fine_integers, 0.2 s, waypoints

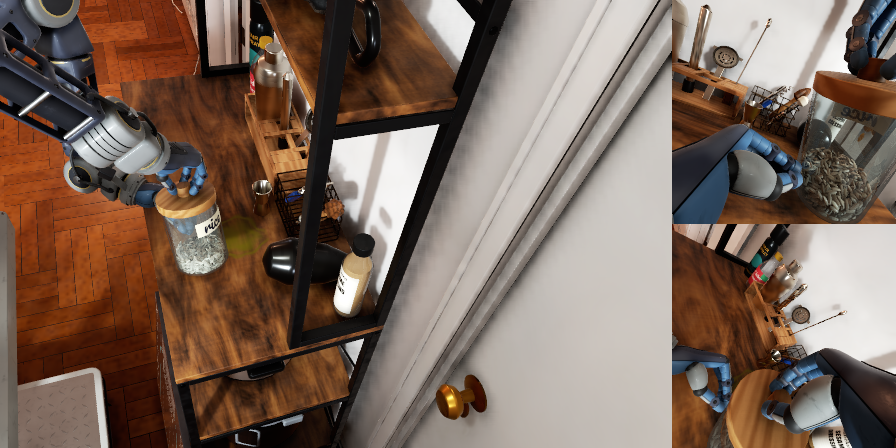R 588 143 194, 0 -1 -100, 89 46 0, 12, tips 13 26 104, 18 48 104, 3 54 106, -11 46 102. L 590 158 62, 25 -93 -25, -96 -26 0, 0, tips 12 -34 104, 18 -41 105, 3 -41 105, -10 -42 102. Camera 537 -520 916, 30 56 -77, 94 -33 12
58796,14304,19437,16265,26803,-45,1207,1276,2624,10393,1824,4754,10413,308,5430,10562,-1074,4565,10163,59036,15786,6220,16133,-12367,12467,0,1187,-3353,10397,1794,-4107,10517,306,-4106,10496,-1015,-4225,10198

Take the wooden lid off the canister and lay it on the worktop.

58824,14246,19176,16297,26856,30,0,1471,5325,9153,1679,3563,9830,410,3910,9855,-1050,4426,10104,58744,16399,6262,16180,-12356,12398,5012,1137,558,10247,2042,-8071,10471,156,-8332,10401,-1271,-8603,10011
